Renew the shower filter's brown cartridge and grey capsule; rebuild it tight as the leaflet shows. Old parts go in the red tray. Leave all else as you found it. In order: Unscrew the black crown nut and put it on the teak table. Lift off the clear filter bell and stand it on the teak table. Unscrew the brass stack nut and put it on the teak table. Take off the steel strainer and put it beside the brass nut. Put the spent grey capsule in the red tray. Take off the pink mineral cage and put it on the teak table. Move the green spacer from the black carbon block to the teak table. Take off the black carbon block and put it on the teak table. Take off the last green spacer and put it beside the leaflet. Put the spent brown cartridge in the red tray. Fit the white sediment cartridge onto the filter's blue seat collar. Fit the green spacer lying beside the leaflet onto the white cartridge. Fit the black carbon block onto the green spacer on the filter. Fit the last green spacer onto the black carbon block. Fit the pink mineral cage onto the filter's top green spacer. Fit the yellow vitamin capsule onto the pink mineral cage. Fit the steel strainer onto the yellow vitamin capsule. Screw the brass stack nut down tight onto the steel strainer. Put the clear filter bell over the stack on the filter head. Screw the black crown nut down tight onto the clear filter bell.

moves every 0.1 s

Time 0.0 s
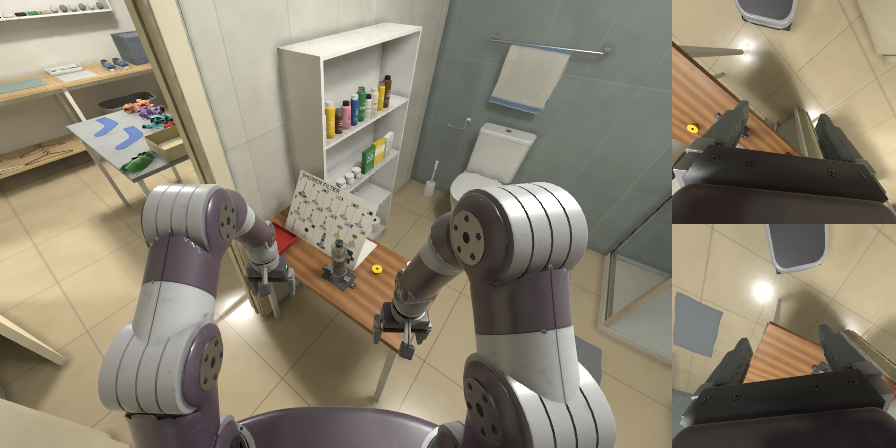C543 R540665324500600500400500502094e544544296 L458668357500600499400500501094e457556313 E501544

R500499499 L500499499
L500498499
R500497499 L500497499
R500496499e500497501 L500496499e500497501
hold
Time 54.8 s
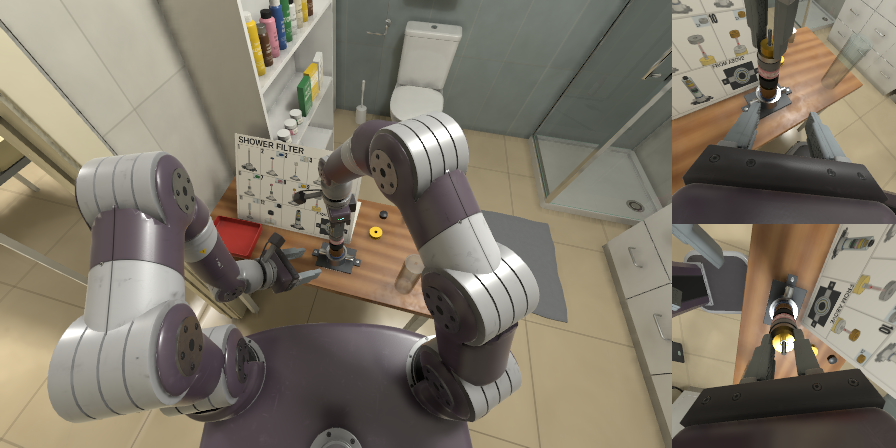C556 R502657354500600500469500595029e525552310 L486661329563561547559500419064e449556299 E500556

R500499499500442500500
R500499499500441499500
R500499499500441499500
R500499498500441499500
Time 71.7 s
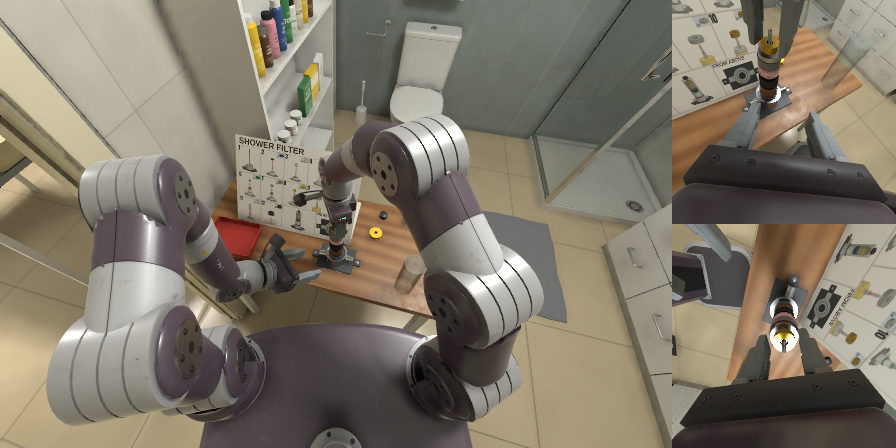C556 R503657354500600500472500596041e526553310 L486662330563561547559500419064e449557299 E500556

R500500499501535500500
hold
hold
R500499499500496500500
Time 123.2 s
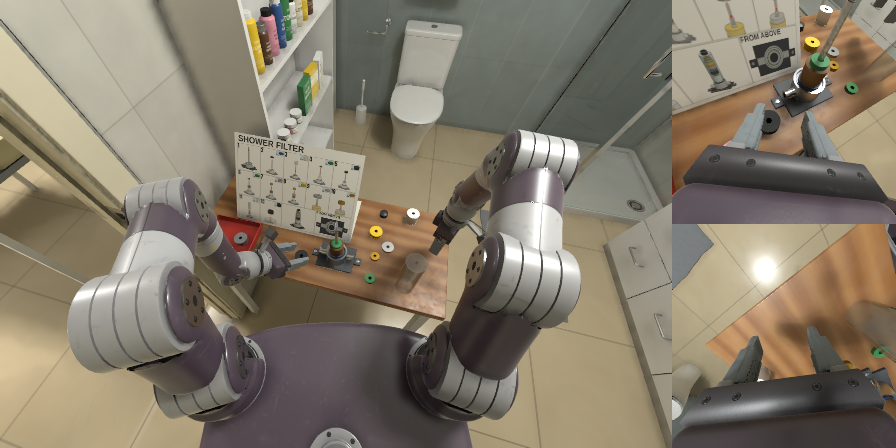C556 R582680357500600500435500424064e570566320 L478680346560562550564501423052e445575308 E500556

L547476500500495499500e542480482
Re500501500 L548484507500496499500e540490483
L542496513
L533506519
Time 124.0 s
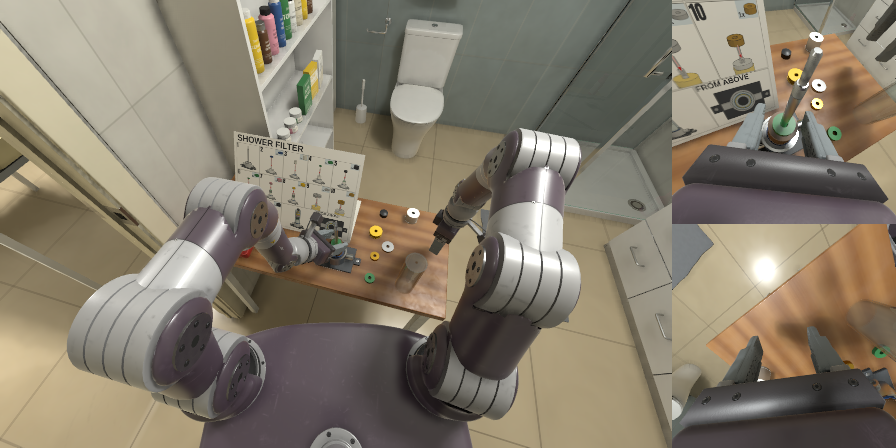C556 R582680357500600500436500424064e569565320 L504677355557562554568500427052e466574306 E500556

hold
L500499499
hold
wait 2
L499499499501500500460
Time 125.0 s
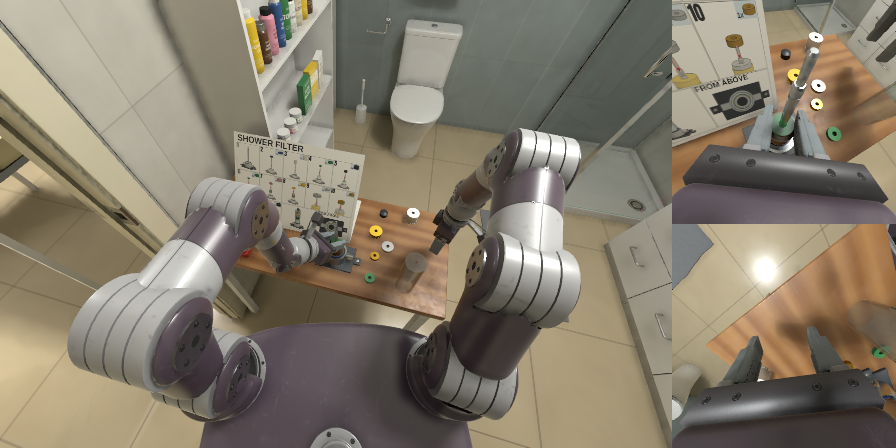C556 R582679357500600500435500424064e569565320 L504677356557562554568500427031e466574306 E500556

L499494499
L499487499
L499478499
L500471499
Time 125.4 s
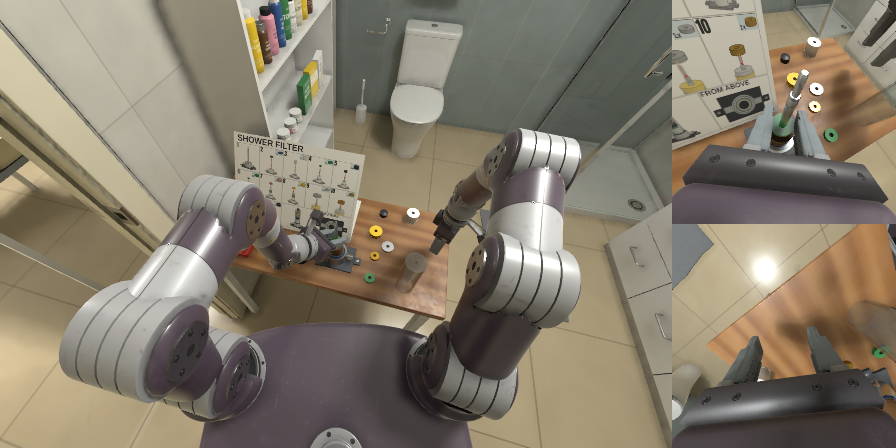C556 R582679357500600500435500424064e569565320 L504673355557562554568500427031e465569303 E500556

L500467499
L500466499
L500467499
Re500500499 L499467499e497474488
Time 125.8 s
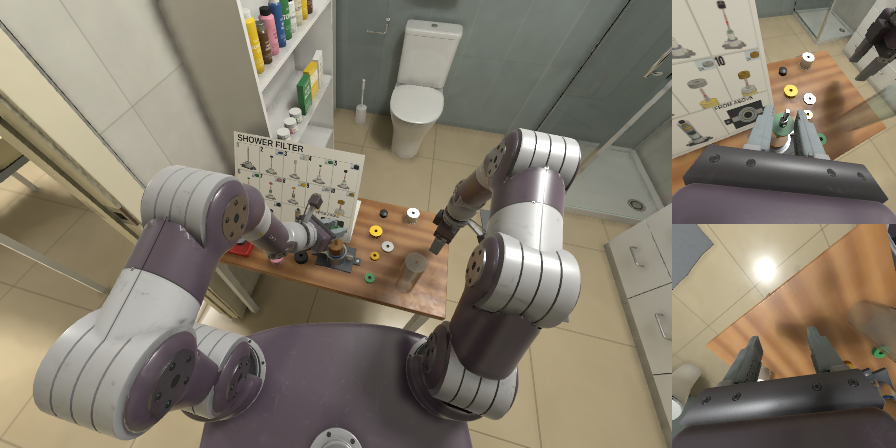C556 R582679357500600500435500424064e569565320 L504659356557562554568500427031e463558296 E500556

L499467499
L499467499
L491476502500498499500
L481487508500494499500
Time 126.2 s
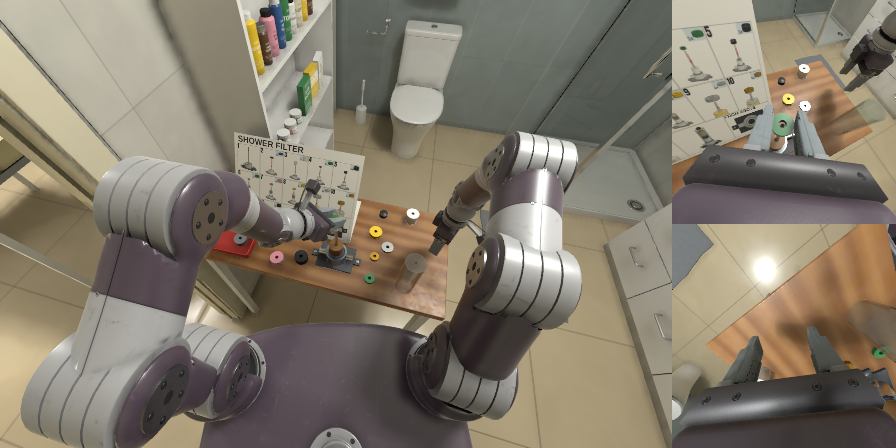C556 R582681357500600500435500424064e569566320 L503647356557562554569500427031e461550290 E500556

L470506513500492500500
L463525516500491501500
L461536517500490500500
L462540516501488500500
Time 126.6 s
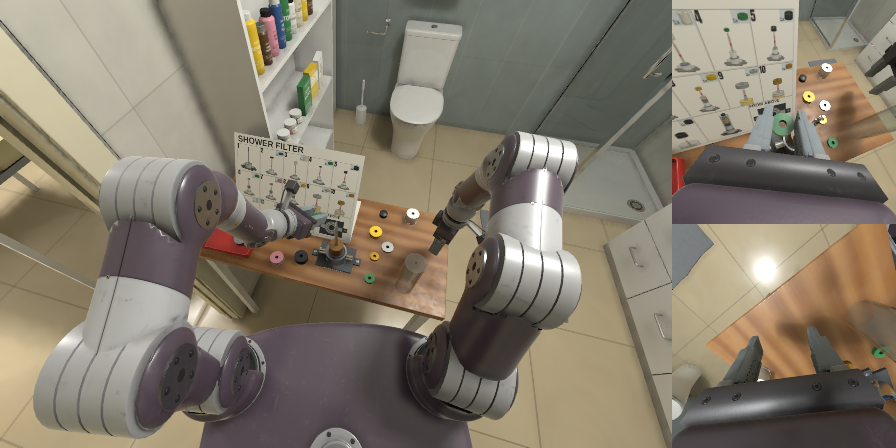C556 R582680357500600500435500424064e569566320 L489654363550562561577499437031e457556297 E500556

L463542515501487501500
L464543514500488501500
Re500500499 L465543513500489501500e486534535
Re500501501 L465544513501489501500e485538527
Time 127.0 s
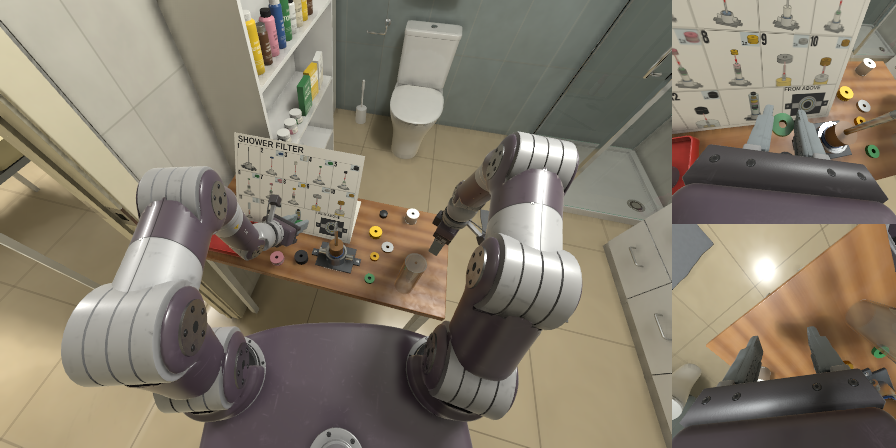C556 R582681357500600500435500424064e569566320 L474673369540562568587499450031e452570309 E500556

L466546513501490501500
L470546511500491501500
L480542506500493501500
L491536501
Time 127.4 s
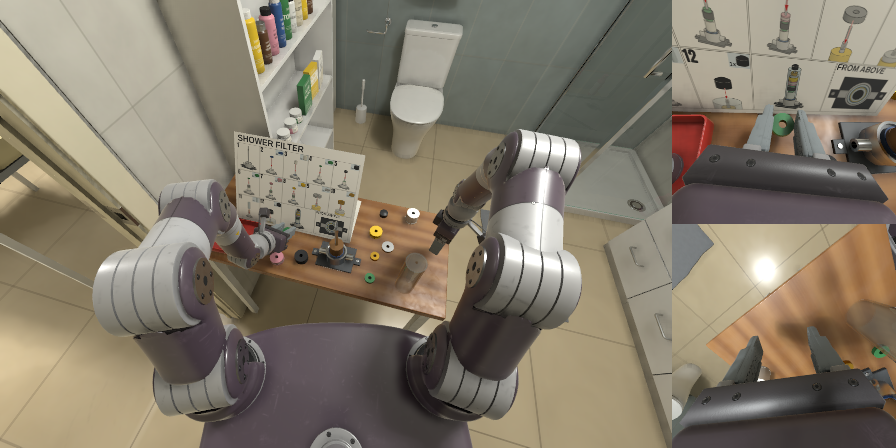C556 R582680357500600500435500424064e570565320 L462691374531561572592500461031e446587317 E500556

L497525499
L499514499
L500506499500500500500
hold
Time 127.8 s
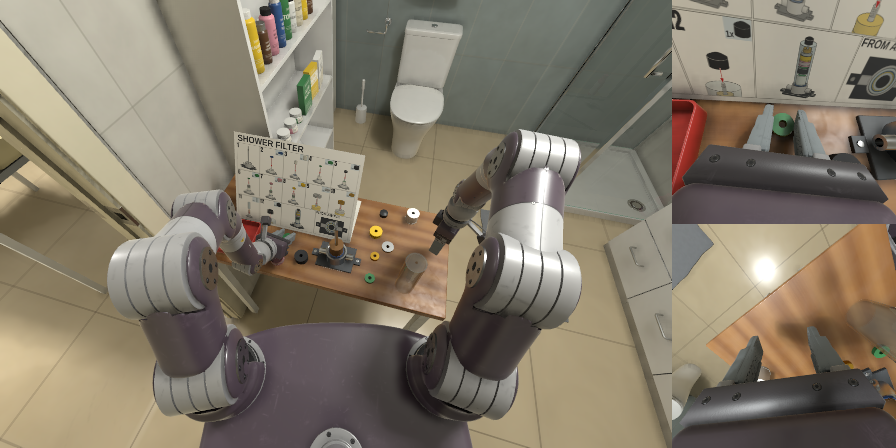C556 R582680357500600500435500424064e569565320 L461699374530562573592500461031e446595319 E500556

hold
hold
hold
L500500499500500500515
hold
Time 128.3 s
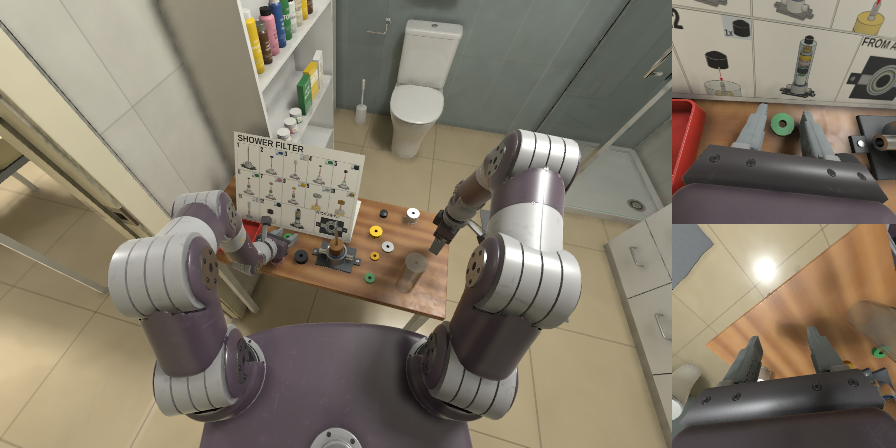C556 R582680357500600500435500424064e569565320 L461699374530562573592500461046e446595319 E500556

hold
hold
L499497498
L497493494e498495493
L495487487e497491483
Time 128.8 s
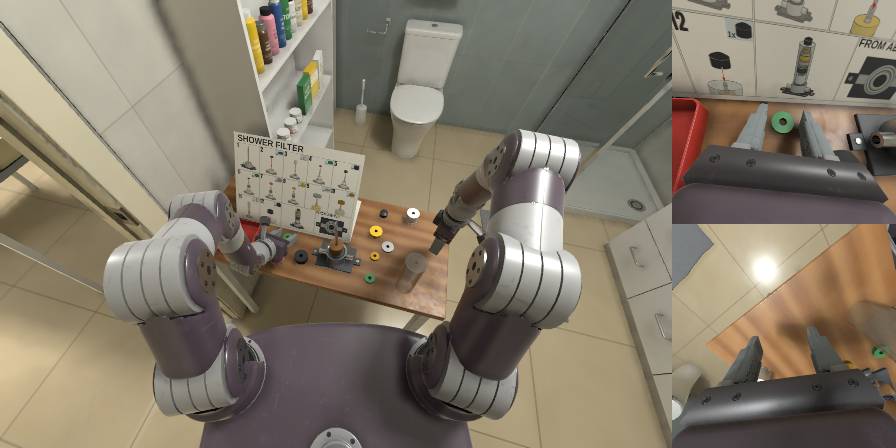C556 R582680356500600500435500424064e569565319 L461697372530562573592500461046e445594317 E500556

Re500500500 L492478478e496481476
L497473471500502500518
L514474469500507500500
L531478471500512500500
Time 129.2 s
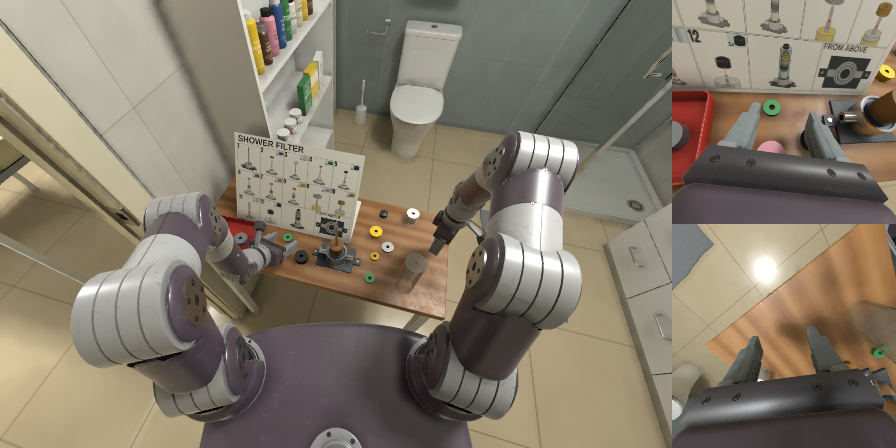C556 R582680357500600500435500424064e570566320 L462688362533562571591500458064e445584308 E500556

L543481473500516500500
L548484475500517499500
L551485476500518499500
L550488480500517499500
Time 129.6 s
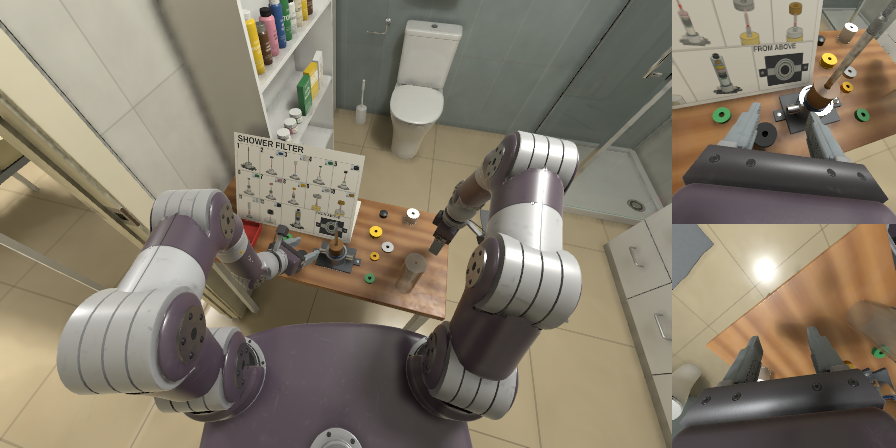C556 R582680357500600500435500424064e569566320 L483681351550562560577501436064e453577304 E500556

L549494489500514499500
L545501500500510499500
L536507511
L526510516500502499500
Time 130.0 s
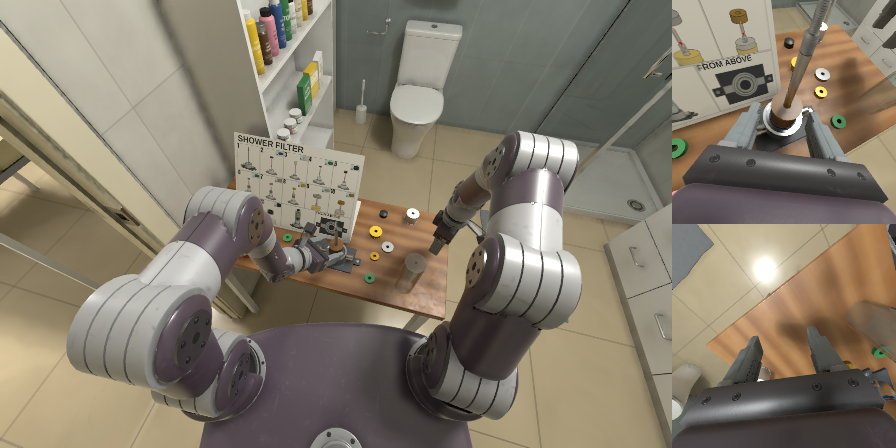C556 R582680357500600500435500424064e569566320 L500682353557562554569500427064e463578306 E500556

L517507514
L510503509
L504500503
L501499500
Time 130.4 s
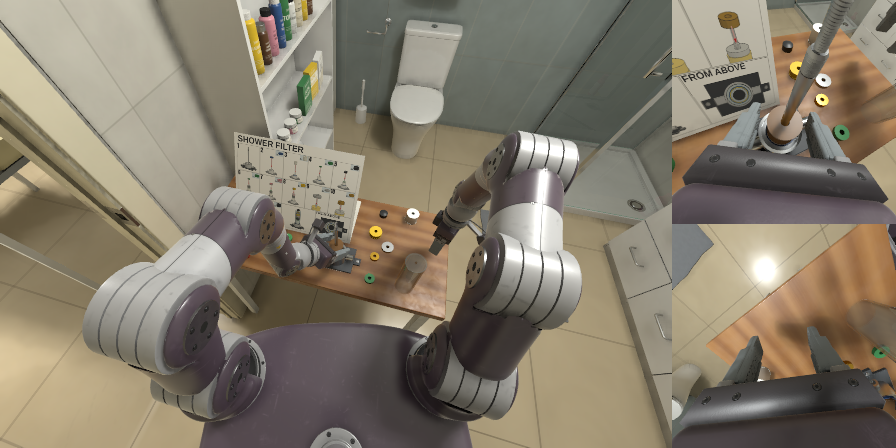C556 R582680357500600500435500424064e569566320 L504684356557562554568500427064e466581308 E500556

hold
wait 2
L500499500500500500460
L500499500500500500460
L499499499500500500460
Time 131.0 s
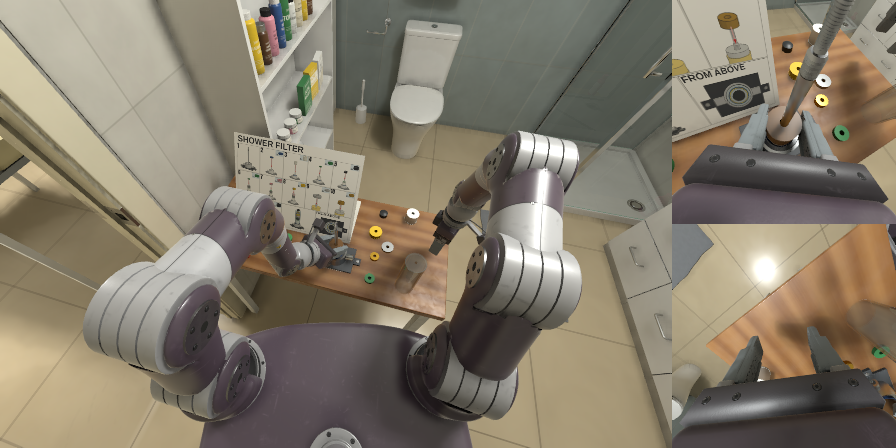C556 R582680357500600500435500424064e569566320 L505684356557562554568500427043e467581308 E500556

L499499499501500500490
L499497499501500500490
L499491499500500500490
L499483499
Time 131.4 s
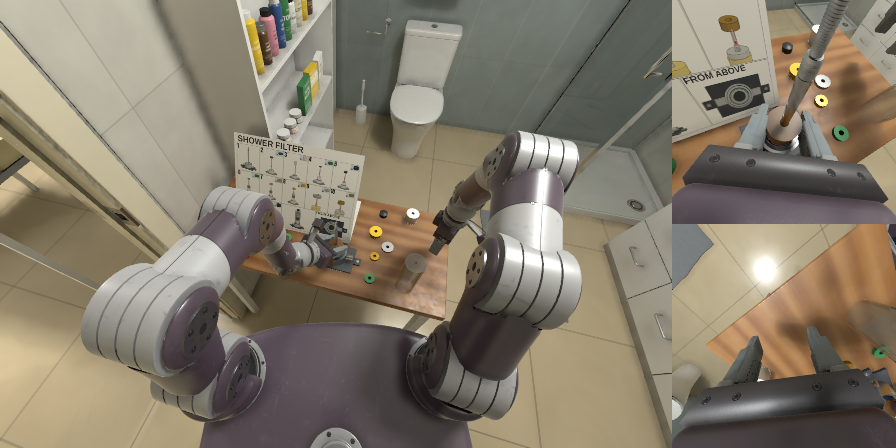C556 R582680357500600500435500424064e569566320 L504683356557562554568500427043e466580307 E500556

L499474499
L499469499
L499467498
L499467499
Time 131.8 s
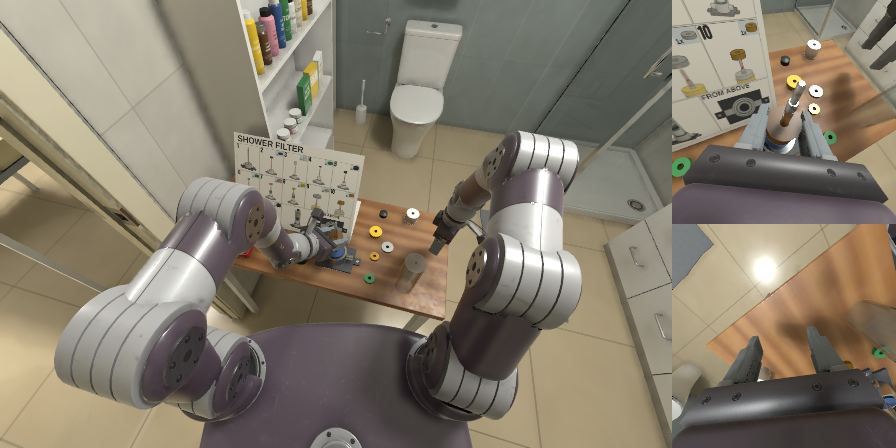C556 R582680357500600500435500424064e569566320 L504671356557562554569500427043e465569302 E500556

L499467498
L499467498
L499467498
L499467498
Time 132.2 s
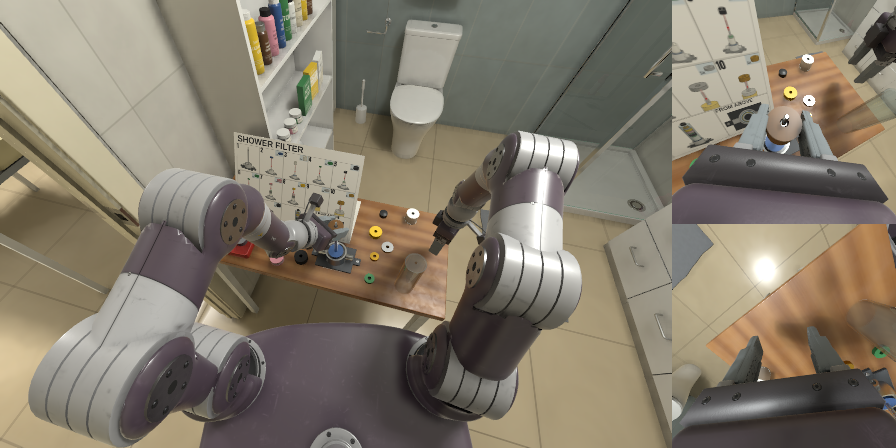C556 R582680357500600500435500424064e569566320 L504657356557562554569500427043e463558294 E500556

L499467498
L498468499
L497469500
L489477503500498499500
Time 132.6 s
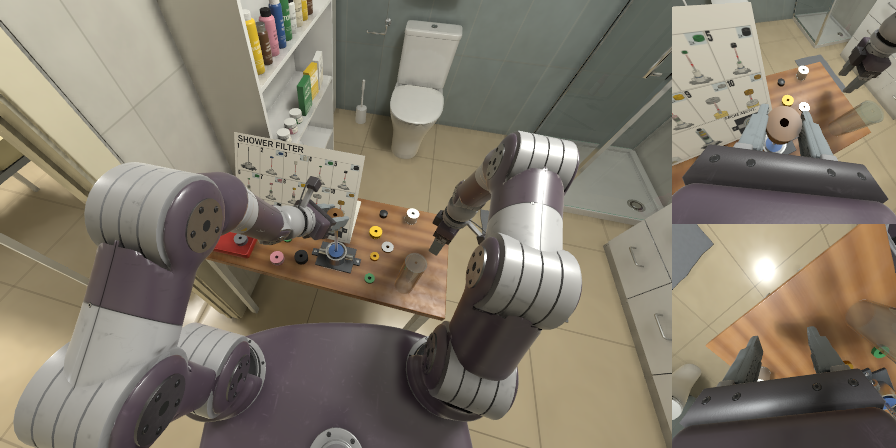C556 R582680357500600500435500424064e569566320 L504645356557562554569500427043e461549287 E500556

L473495508500493499500
L459511512500489500500
L451519514500487500500
L448521514501486501500
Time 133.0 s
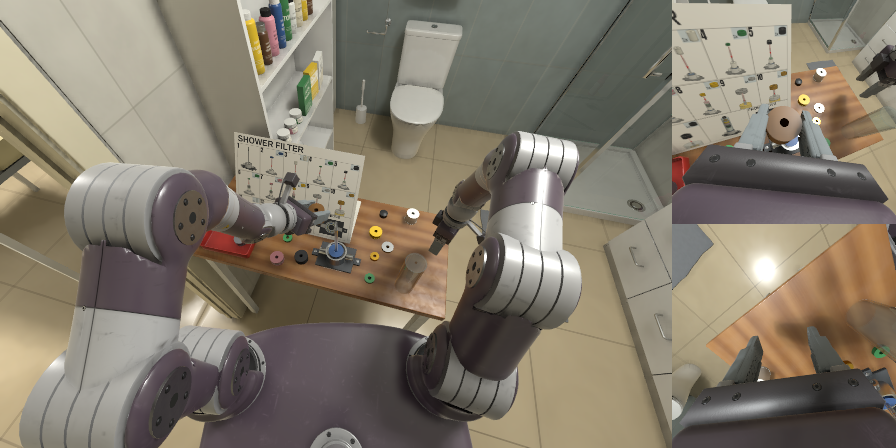C556 R582680357500600500435500424064e569566320 L489646361550562561578499437043e457550289 E500556

L447521514501486501500
L447521514500486501500
L447521515500486501500
L447521515501486501500
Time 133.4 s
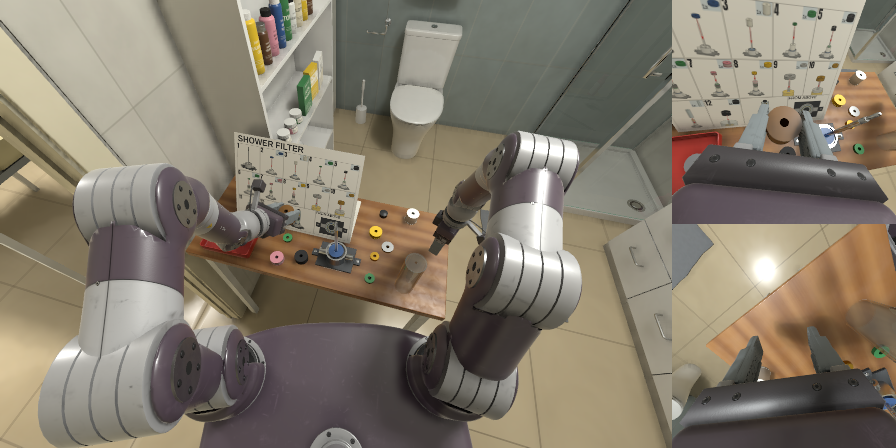C556 R582680357500600500435500424064e569566320 L467655367537562569588499453043e450557295 E500556

L447520514501485500500
L447521513500485500500
L447521513500486501500
L447521513500486501500
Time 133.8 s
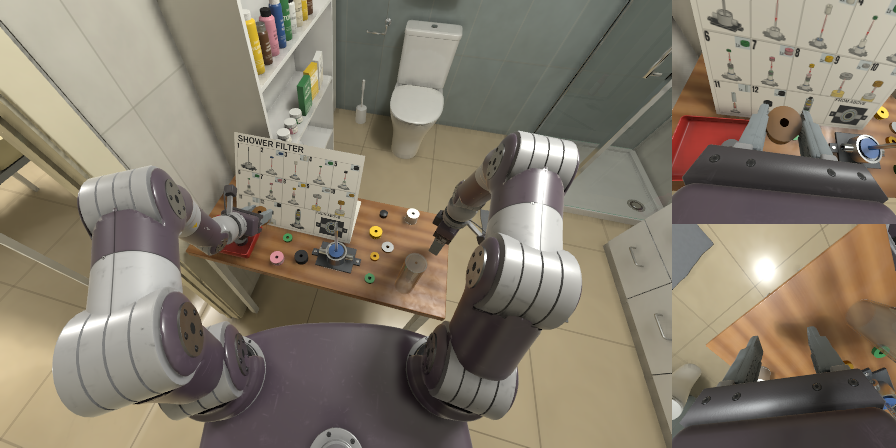C556 R582680357500600500435500424064e569566320 L444664373523561575596499471043e441565301 E500556

L447520513500486501500
L447520513500486501500
L447521513501485501500
L450522512501486501500
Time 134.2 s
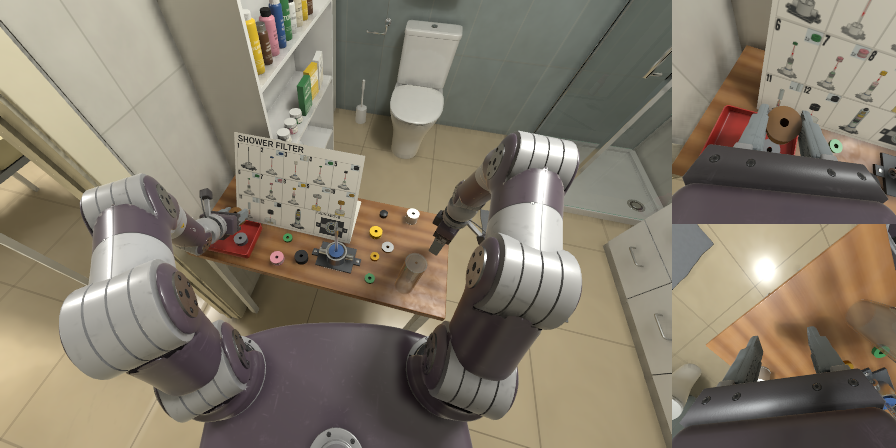C556 R582680357500600500435500424064e570566320 L422673379508561579600499491043e432575306 E500556

L457525510500488501500
L467526507500490501500
L481522503
L493514500
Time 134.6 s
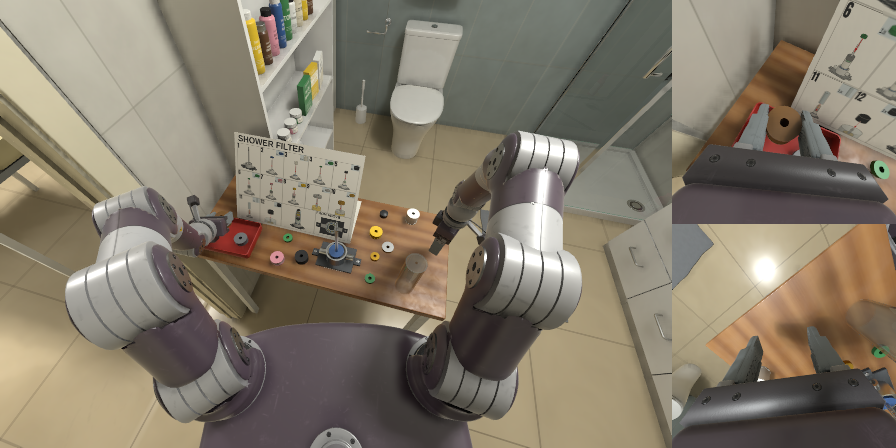C556 R582680357500600500435500424064e570566320 L409683382498562579600499503043e426585310 E500556

L499507499
hold
hold
hold
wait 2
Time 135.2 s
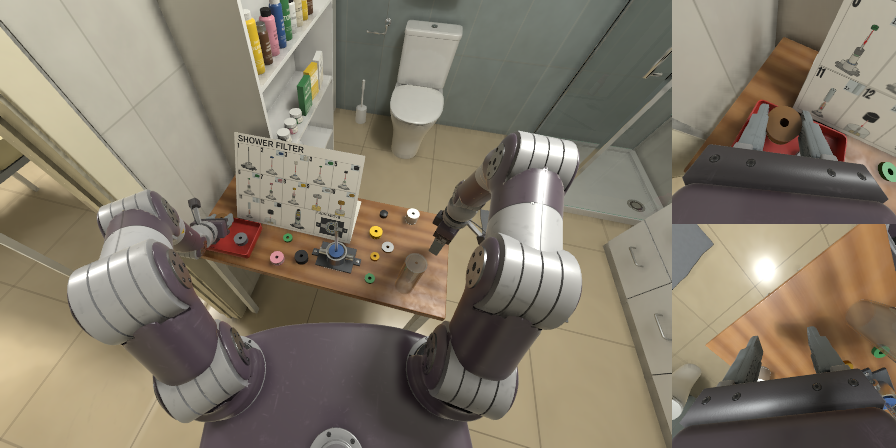C556 R582680357500600500435500424064e570566320 L408686382497561579600500504043e425587310 E500556

L501498499
hold
hold
hold
L497504500
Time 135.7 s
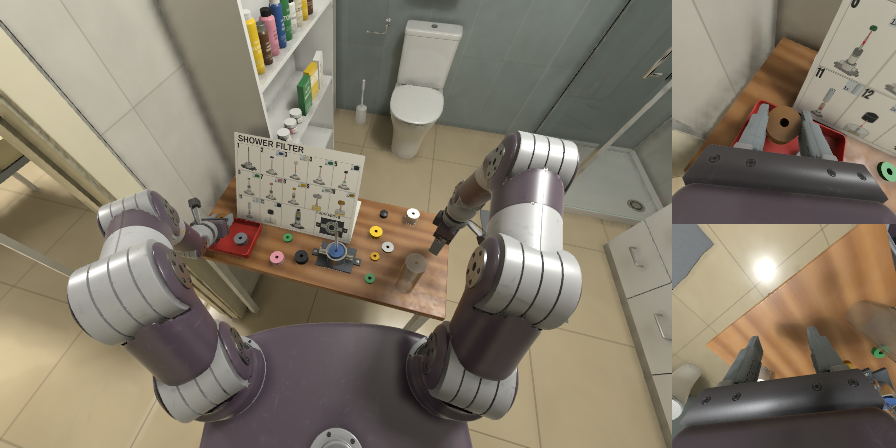C556 R582680357500600500435500424064e570566320 L408686382497561579600500504043e425587310 E500556

L494509502
L495516501
L498520499
L500516499
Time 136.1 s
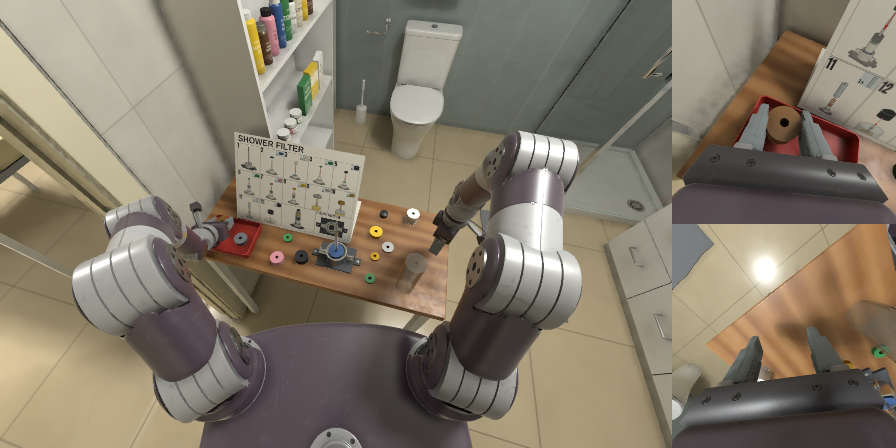C556 R582680357500600500435500424064e570566320 L406693383497561579600500504043e424593312 E500556

L501509499
L501504499
hold
hold
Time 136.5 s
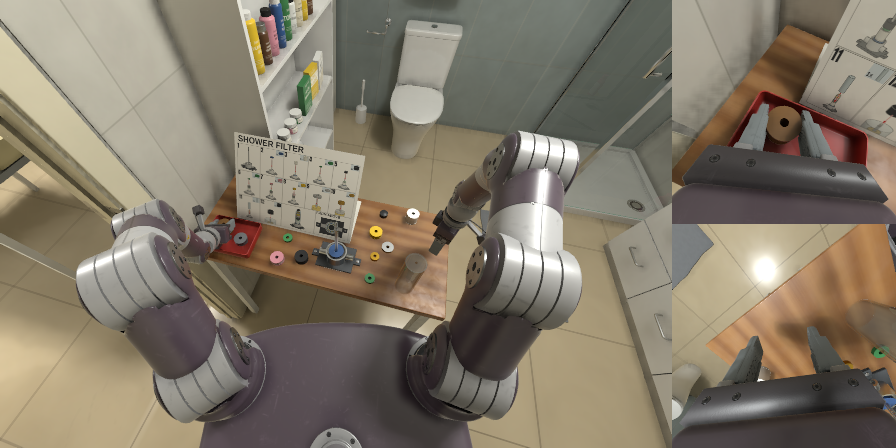C556 R582680357500600500435500424064e569566320 L406695383497561579600500504043e423596313 E500556

hold
L500500499500500500510
L500500499500500500509
hold
hold
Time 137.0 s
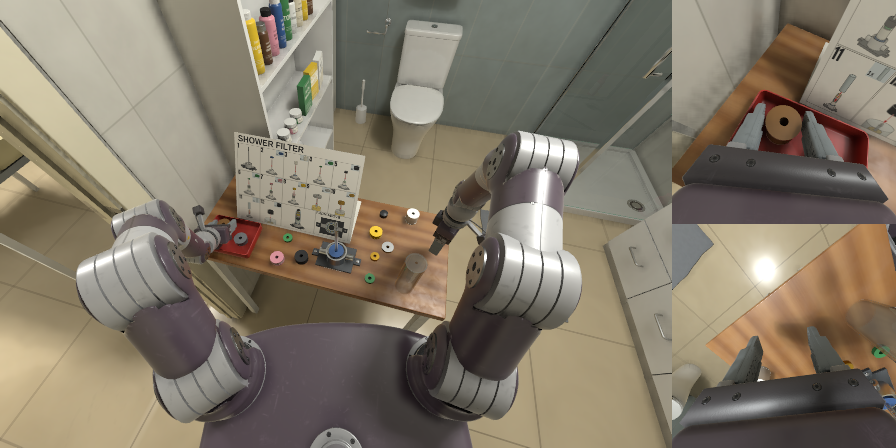C556 R582680357500600500435500424064e570566320 L406695383497561579600500504052e423596313 E500556

L500495499
L500489499
L501479499
L502465499
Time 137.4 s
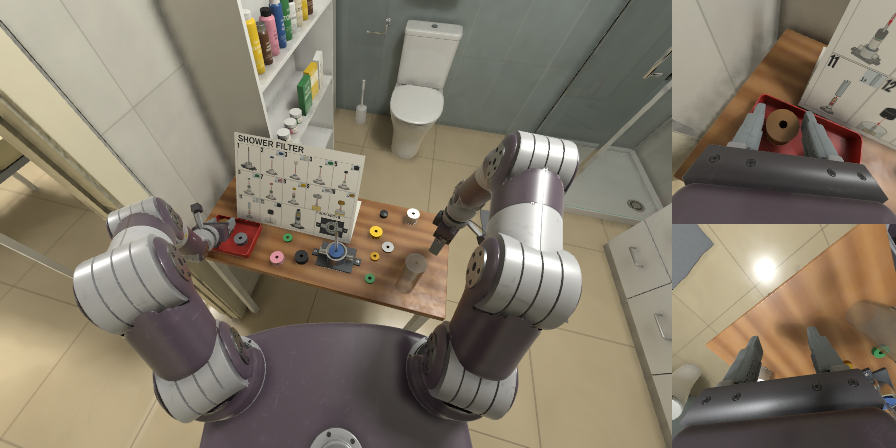C556 R582680357500600500435500424064e570566320 L407691383497561579600500504052e424592312 E500556

L513460498500502500500
L531464498500506500500
L544470498500508499500
L550474498500509499500
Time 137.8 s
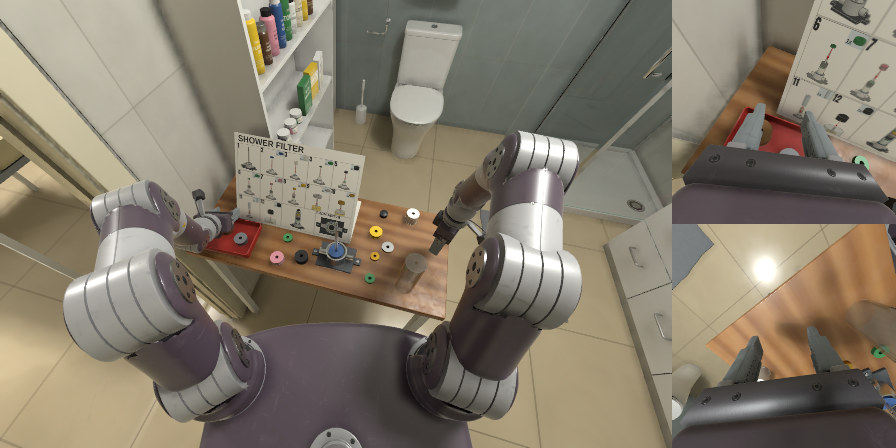C556 R582680357500600500435500424064e570566320 L417676382502561579600500498052e431578308 E500556

L552476497500510500500
L552477497500511500500
L552477497500510499500
L552477497500510499500
